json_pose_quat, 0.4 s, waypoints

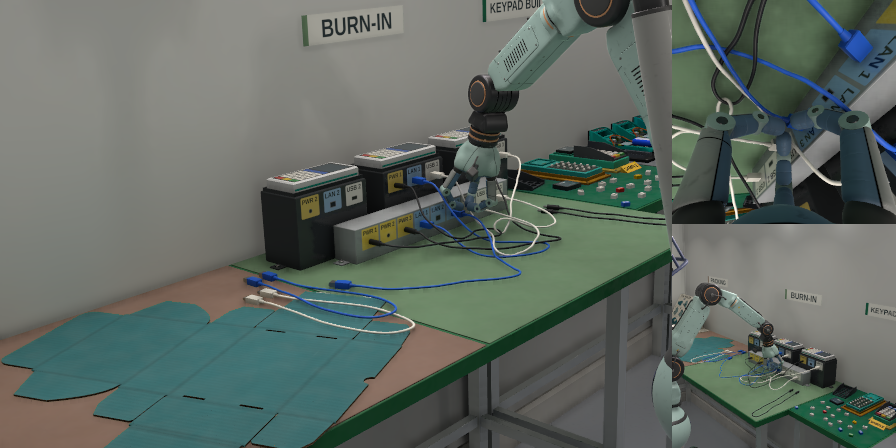R 519 -91 847, 27 0 -96, 96 -1 27, 12, tips 0 -8 129, 15 8 133, -15 8 133. Base. Camera -580 1333 1338, 69 -67 -27, -70 -71 -6
{"arm": {"position": [0.519, -0.091, 0.847], "rotation": [0.097, 0.703, 0.698, 0.098], "gripper": 0.012, "thumb": [0.000, -0.008, 0.129], "index": [0.015, 0.008, 0.133], "middle": [-0.015, 0.008, 0.133]}, "base": [0.000, 0.000, 0.000]}

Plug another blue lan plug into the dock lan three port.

{"arm": {"position": [0.507, -0.046, 0.912], "rotation": [0.099, 0.679, 0.720, 0.104], "gripper": 0.017, "thumb": [0.000, -0.016, 0.133], "index": [0.014, 0.009, 0.133], "middle": [-0.015, 0.009, 0.133]}}
